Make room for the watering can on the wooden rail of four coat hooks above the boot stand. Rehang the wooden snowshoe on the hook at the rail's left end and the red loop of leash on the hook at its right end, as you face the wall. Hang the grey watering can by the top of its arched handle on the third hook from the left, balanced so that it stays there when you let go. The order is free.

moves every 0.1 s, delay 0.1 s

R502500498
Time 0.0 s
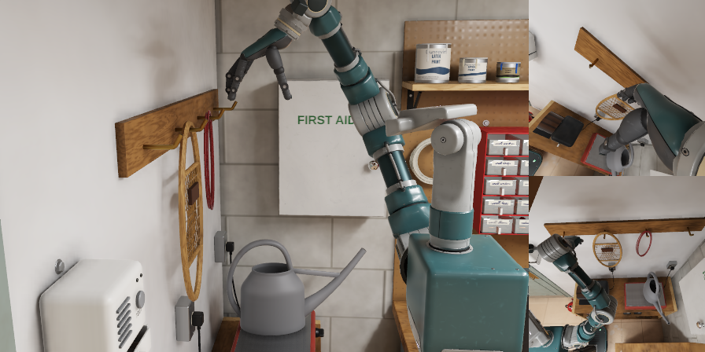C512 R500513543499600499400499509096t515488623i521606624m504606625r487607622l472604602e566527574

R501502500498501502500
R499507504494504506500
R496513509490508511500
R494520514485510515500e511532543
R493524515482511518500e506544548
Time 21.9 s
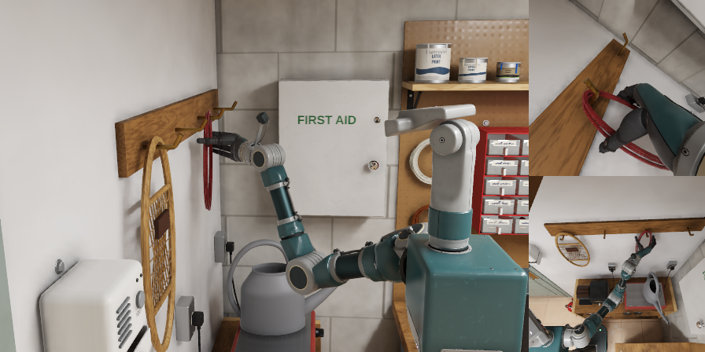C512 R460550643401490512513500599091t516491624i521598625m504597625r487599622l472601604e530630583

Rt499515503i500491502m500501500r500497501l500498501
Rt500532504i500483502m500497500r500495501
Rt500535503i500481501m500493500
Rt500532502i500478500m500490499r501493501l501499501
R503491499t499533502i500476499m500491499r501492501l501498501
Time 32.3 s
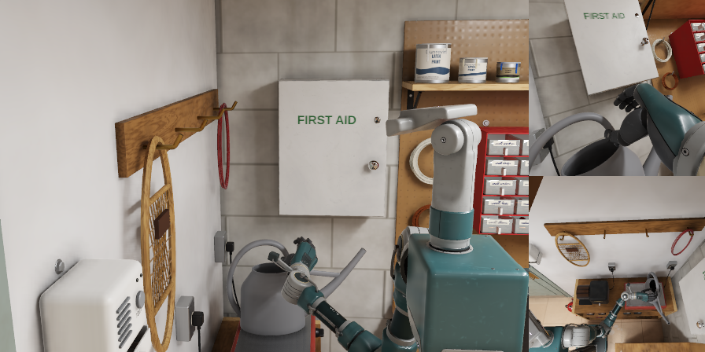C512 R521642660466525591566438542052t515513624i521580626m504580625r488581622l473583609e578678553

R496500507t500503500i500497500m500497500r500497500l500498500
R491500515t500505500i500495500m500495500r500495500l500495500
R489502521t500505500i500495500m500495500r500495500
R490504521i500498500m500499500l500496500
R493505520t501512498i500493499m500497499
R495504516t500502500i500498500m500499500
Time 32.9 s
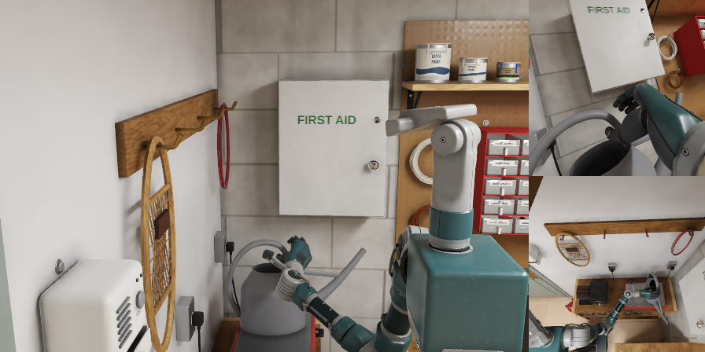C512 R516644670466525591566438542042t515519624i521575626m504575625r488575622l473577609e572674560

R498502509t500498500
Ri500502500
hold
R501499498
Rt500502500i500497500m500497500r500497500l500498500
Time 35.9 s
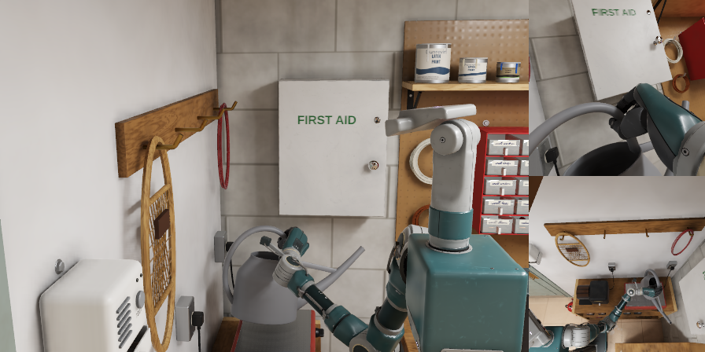C512 R515633673466525591566438542005t516536623i517557625m504555625r487553621l473554609e568672564

hold
hold
hold
R499494493500497500500
R496489487500492500500e510501501
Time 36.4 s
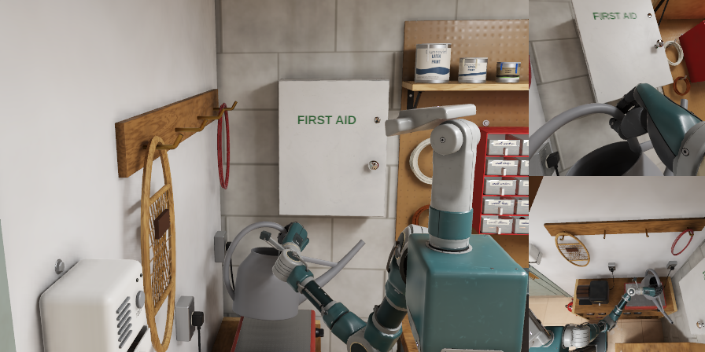C512 R515631673466525591566438542004t515536623i517556624m503555625r487553621l473554609e568672564

R492484481500487501500e516503501
R490480477500483501500
R488478475500481501500
R487477474500480501500t502526489
R487478474500480501500
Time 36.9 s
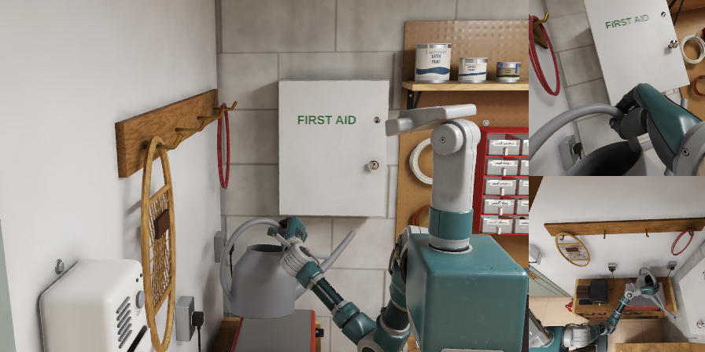C512 R509623663444525579553438558004t515536623i517556624m503555625r487553621l473554609e578673565

R487478474500480500500e530492520
R487477474500480500500e531488524
R487477475500480500500e529485526
R486478475500480501500e527483526
R486478474500480501500
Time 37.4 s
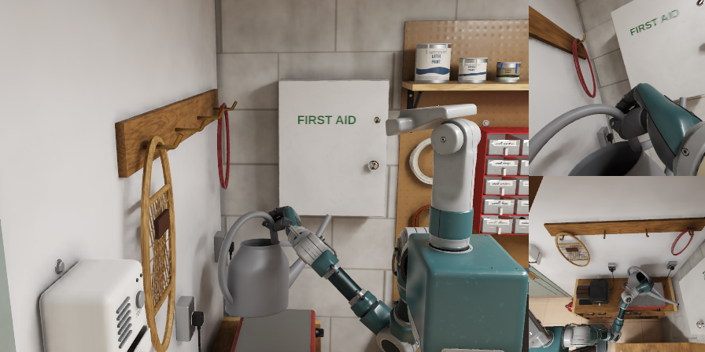C512 R501612649420524555530438572004t514536623i517556624m503555625r487553621l473554609e592668576

R486477474500480501500
R487477475500480500500
R487476478500480500500
R488476481500480500500
R490474486500481501500e522461531
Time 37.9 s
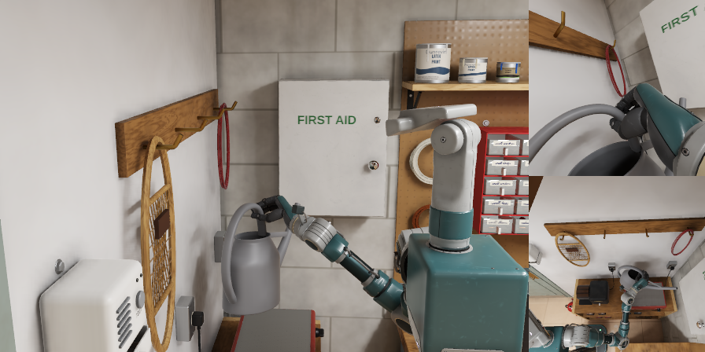C512 R492602636406524523503438578004t514536623i517556624m503555625r487553621l473554609e602655590

R491473489500481501500
R492465493500485501500
R493456497499490500500
R495449505
R498447514499499500500
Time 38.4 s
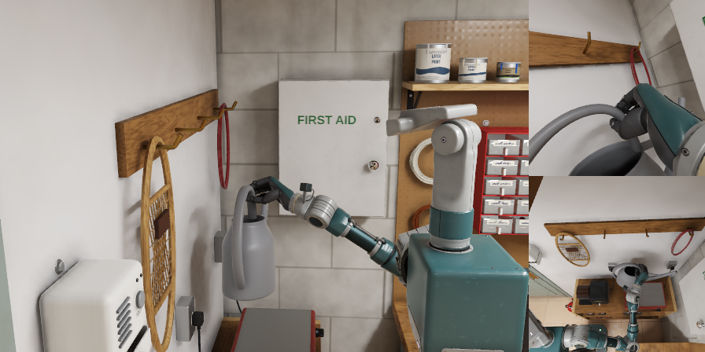C512 R487585632403523498483438577004t514536623i517556624m503555625r487553621l473554609e606633604

R502446520
R504446523e493459516
R505447524499501500500
R504447524
R504447524499500500500
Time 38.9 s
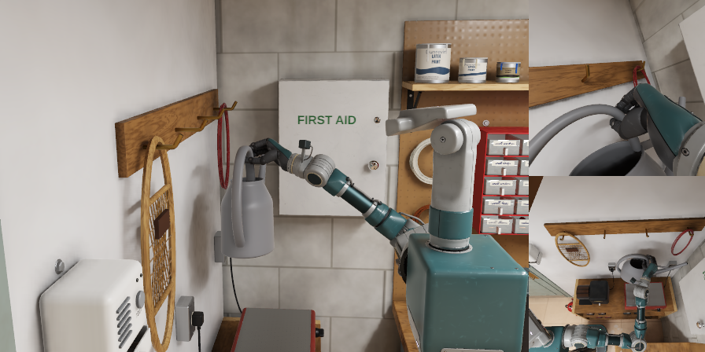C512 R487558643403523497483439578004t514536623i517555624m504555625r487553621l473554609e601613612

R503447523
R501449522499501501500
R496453520499501501500
R486467515
R476482510498501500500
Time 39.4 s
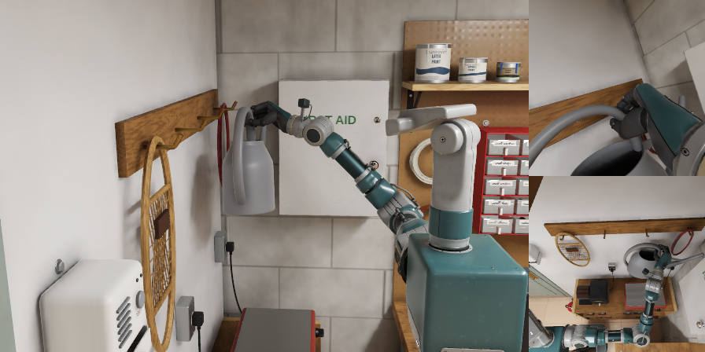C512 R486533655403523497483440578003t514537623i517555624m504554625r487553621l473554609e591594615

R469494506
R468499502498501501500
R475507500497501501500
R485514498496500501500
R494520498496500501500t502525489i503483493m501493496
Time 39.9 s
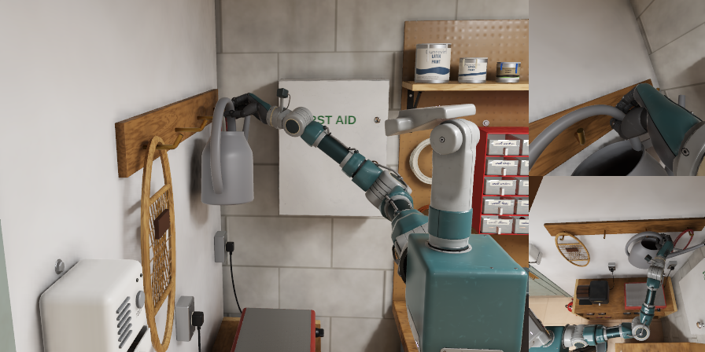C512 R470533658403522496484443581003t513537622i517555624m504554625r487553621l473554609e585585614

R499521497495500501500
R501520495493501501500t502524490i500485494m501493496r501495497l500498500
R501516494492500501500t499521491i496491497m500497499r500499500
R501511493492500502500r500501501
R500511495492500501500i496486495m500496499l499498499
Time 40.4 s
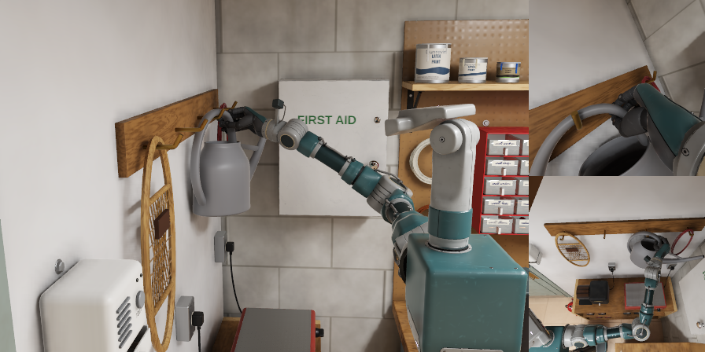C512 R469542657402519494485453587000t514545620i523555625m504550623r488549619l472553609e587589614

R501505496495500501500t500517492i497484493l501498499
Ri498482492m501495498r500499500
Ri498481492
Rt500518492i495485494
Rt499513494i495489496m500497499
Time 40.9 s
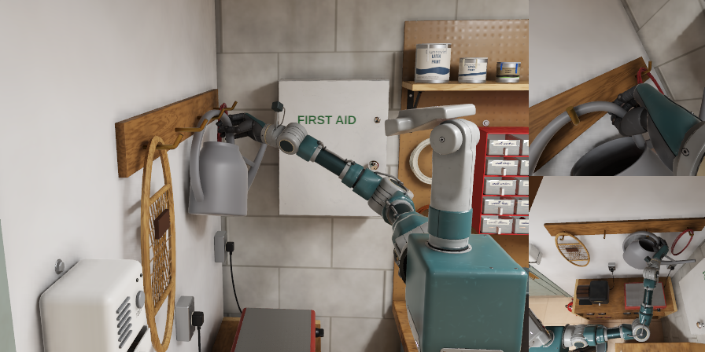C512 R468544657402518494487459590000t515545621i525554625m505549623r488549620l473551609e587590614

Rt501505499i501496499m500499500
Rt502500500i505499500m500501500r500501500l500501500
Rt500499500i502500499m500502500r500502500l500502500
Rt500499500i501500499m500502500r500503500l500503500
Rt499498500i501501499m500503500r500503500l500503500
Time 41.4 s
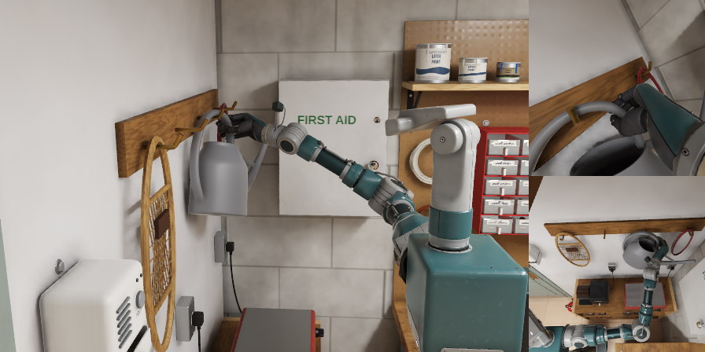C512 R469545656402518493486458590000t516543621i526557625m505551623r488550620l473552608e588590614

Rt499492501i500506500m500510501r500509501l499509500
Rt499481502i498513500m500514501r500517501l499515501
Rt499478502i497516500m500515501r499521501l499519501
Rt500478501i496517500m500516501r499521501l499517501
R501500498t500481501i497517500m500518501r500514501l500520500
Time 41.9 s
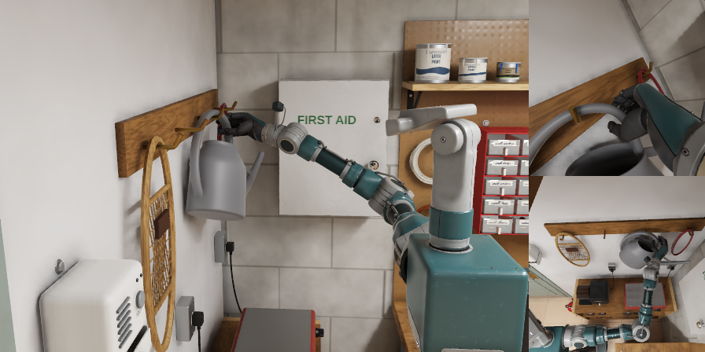C512 R469544656402518493486458590033t515522624i525572625m505568624r488571621l472572610e588590614

Rt500481501i498517501m500519501r500516500l501516499
Rt500482500i499516500m499521500r500518500l502513497
Rt500483499i499513501m499520500r500519500l501512495
Rt500487498i499513499m500516500r500515500l500510496
Rt500493499l500508496
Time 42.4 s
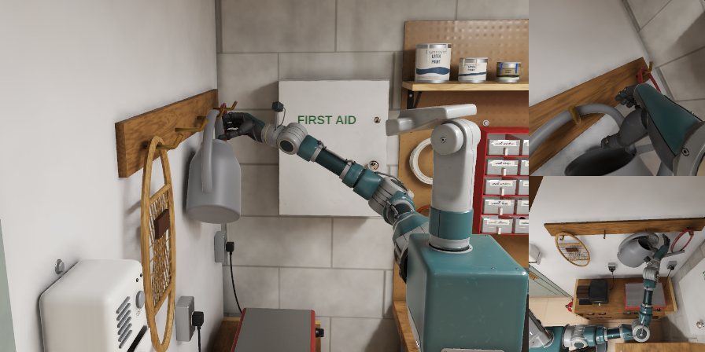C512 R469545656402518493486458590093t515492624i522600626m504600626r487600622l473596606e587590614

Ri500504499r500504499l499506497
hold
R503499498r500501500
R513497499
R524496500
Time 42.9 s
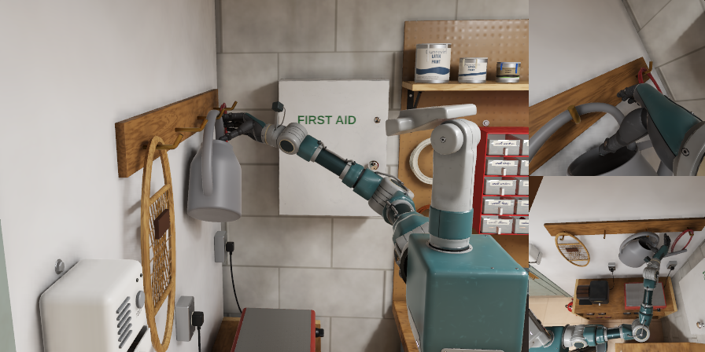C512 R469545656402518493486458590096t515488623i521605624m504606626r487606622l472604603e588591615

R533495500
R537497500500499500500
R541500498e518526498
R545505496
R551510494
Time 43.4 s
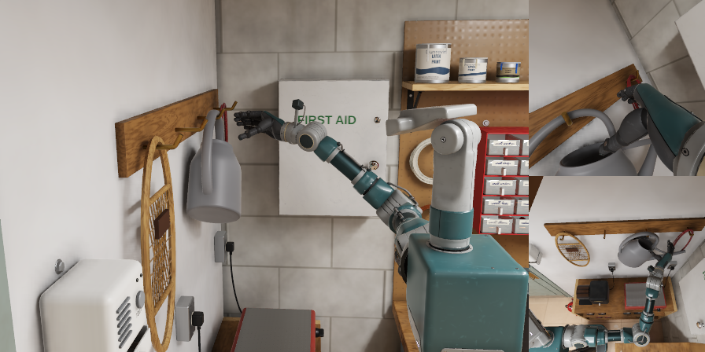C512 R487544657402518493486458590096t515488623i521605624m504606626r487606622l472604603e597604614

R555513493
R556514493e521540488
R552514493e518533488
R542511494e515526489
R529508495
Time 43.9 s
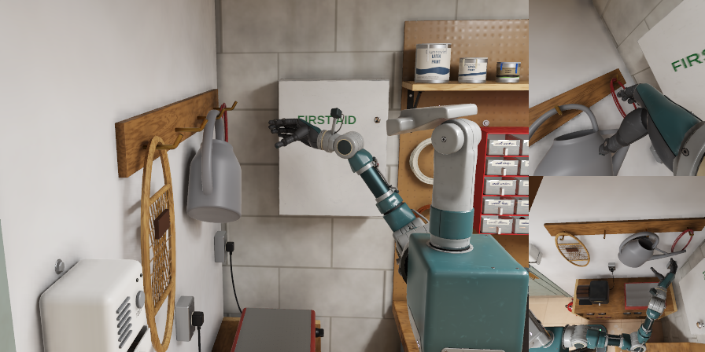C512 R514551655402518493486458590096t515488623i521605624m504606626r487606622l472604603e606622608

R514504497
R504501498
hold
hold
hold
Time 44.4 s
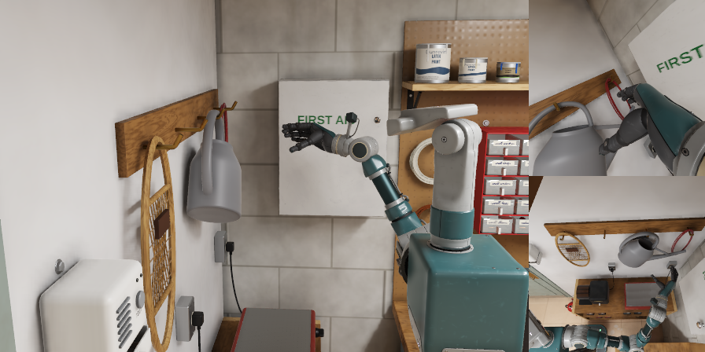C512 R519552655402518493486458590096t515488623i521605624m504606626r487606622l472604603e607624607

hold
R500499498
hold
hold
hold
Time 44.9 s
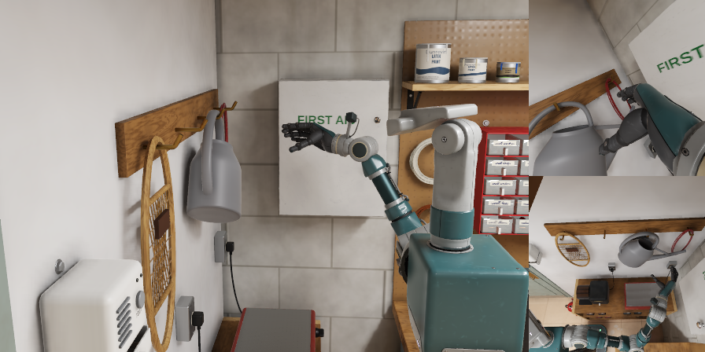C512 R519552655402518493486458590096t515488623i521605624m504606626r487606622l472604603e607624607

hold
hold
hold
hold
hold
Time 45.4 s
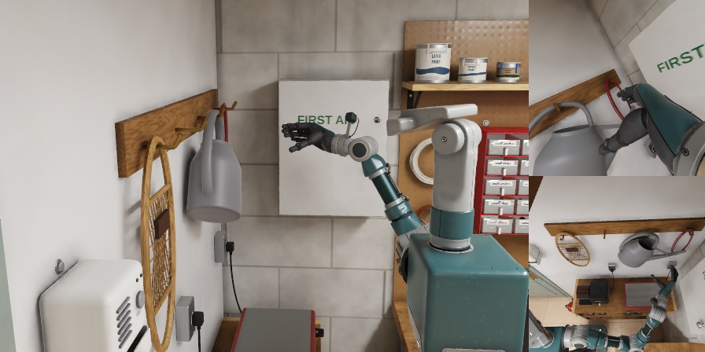C512 R519552655402518493486458590096t515488623i521605624m504606626r487606622l472604603e607624607

done
